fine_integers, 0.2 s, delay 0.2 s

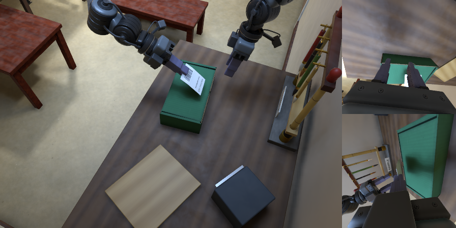R 387 -203 149, 50 66 -56, -34 -45 -83, 0. L 411 -46 129, 1 -27 -96, 80 -58 17, 44. Base. Camera 895 -438 760, -51 19 -84, 35 94 0
38688,-20321,14931,-20769,7021,-3748,32,41129,-4587,12863,25833,12923,-1623,4446,0,0,0

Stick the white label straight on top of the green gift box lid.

38577,-20326,14414,-20768,7022,-3727,0,41087,-4591,12852,25836,12917,-1627,4446,4,-3,-2
